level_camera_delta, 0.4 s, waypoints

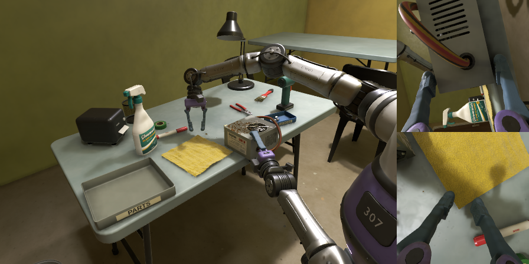R -41 497 944, -1 90 -44, -100 0 1, 30. L 164 505 777, -18 0 98, 0 100 0, 100. Camera 548, -3 48 88, 100 7 0

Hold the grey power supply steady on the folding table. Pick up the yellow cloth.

R500506500500500500494 L501500499500500500460
